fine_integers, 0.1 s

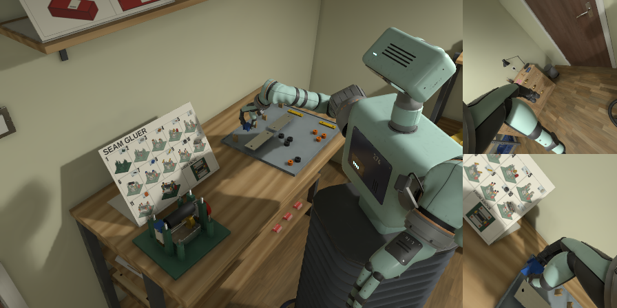R 260 -540 179, 0 0 -100, 64 -77 0, 20, tips 13 22 105, 17 54 105, 4 54 105. L 317 390 476, 0 0 -100, -94 -34 0, 81, tips 13 10 103, 18 -89 104, 3 -90 105. Base. Camera 608 659 992, -18 -77 -61, -97 23 0
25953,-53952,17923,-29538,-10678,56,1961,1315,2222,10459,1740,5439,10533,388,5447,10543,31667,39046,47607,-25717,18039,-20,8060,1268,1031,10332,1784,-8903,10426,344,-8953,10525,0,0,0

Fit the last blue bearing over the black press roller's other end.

29638,-51648,18884,-28652,-12981,-54,508,1402,4105,9891,1694,4261,10155,407,4770,10270,31677,39047,47605,-25725,18046,-16,8060,1268,1031,10332,1784,-8903,10426,344,-8953,10525,4,2,3
